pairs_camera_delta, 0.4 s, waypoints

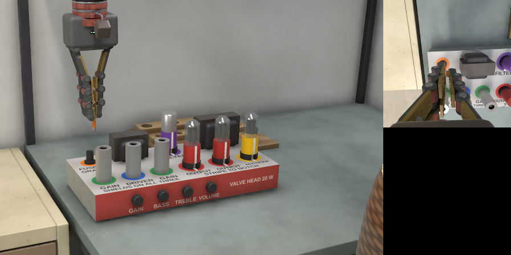R -188 -37 1182, -2 95 32, 89 -13 43, 5. Base. Camera 505, 3 -95 -32

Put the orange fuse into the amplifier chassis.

position x=-10 y=+32 z=+0 rotation rx=-0.3 ry=-0.1 rz=+0.3 grip=-4 | base forward=+0 left=+0 turn_left=+0.0
